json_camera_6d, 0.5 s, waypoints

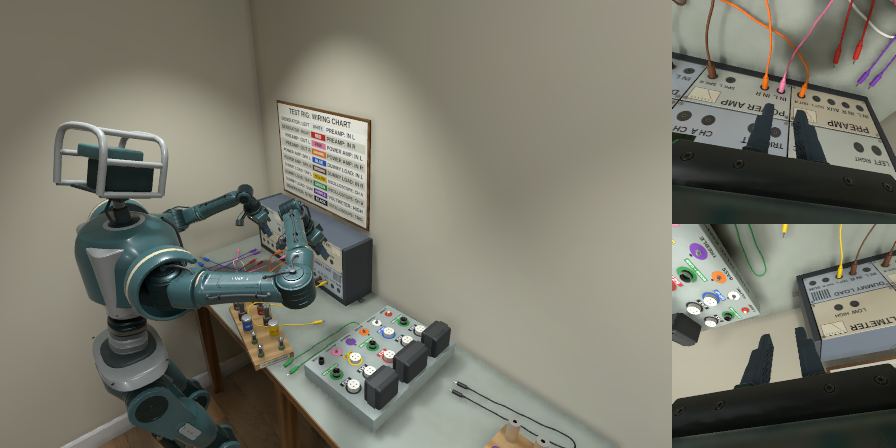R -46 94 1314, 40 63 66, -64 -33 70, 28. L -288 35 1696, 30 72 63, -64 -34 69, 25. Base. Camera 1779, -2 -90 -44
{"right": {"position": [-0.046, 0.094, 1.314], "rotation": [-0.661, 0.700, -0.270, -0.636, -0.331, 0.697], "gripper": 0.028}, "left": {"position": [-0.288, 0.035, 1.696], "rotation": [-0.705, 0.611, -0.360, -0.643, -0.335, 0.689], "gripper": 0.025}, "base": [0.000, 0.000, 0.000]}

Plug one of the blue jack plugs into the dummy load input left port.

{"right": {"position": [-0.046, 0.094, 1.314], "rotation": [-0.661, 0.700, -0.270, -0.636, -0.331, 0.697], "gripper": 0.028}, "left": {"position": [-0.333, 0.042, 1.711], "rotation": [-0.549, 0.674, -0.494, -0.802, -0.258, 0.539], "gripper": 0.025}, "base": [0.000, 0.000, 0.000]}
